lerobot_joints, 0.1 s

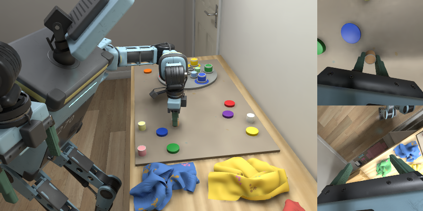R joints 40 119 23 112 130 -104 31, 342 -403 1125, 0 0 -100, 0 100 0, 110. L joints 108 50 -76 122 84 -98 80, 436 210 836, -1 0 -100, -17 99 1, 29. Torso joints 329. Base. Camera 700 -668 1484, -30 79 -53, 95 32 -6
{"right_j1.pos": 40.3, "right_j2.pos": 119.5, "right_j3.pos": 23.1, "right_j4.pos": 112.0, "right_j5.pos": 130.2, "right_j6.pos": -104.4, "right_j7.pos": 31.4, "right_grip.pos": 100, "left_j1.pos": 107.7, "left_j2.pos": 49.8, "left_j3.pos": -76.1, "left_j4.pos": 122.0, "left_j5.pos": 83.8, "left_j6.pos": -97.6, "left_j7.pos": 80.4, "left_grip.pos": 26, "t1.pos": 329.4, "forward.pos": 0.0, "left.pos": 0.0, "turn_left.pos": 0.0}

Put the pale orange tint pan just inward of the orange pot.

{"right_j1.pos": 40.3, "right_j2.pos": 119.4, "right_j3.pos": 23.0, "right_j4.pos": 112.0, "right_j5.pos": 130.2, "right_j6.pos": -104.5, "right_j7.pos": 31.4, "right_grip.pos": 100, "left_j1.pos": 109.0, "left_j2.pos": 49.9, "left_j3.pos": -75.0, "left_j4.pos": 122.1, "left_j5.pos": 85.7, "left_j6.pos": -98.9, "left_j7.pos": 80.5, "left_grip.pos": 0, "t1.pos": 329.4, "forward.pos": -0.1, "left.pos": 0.1, "turn_left.pos": 0.0}
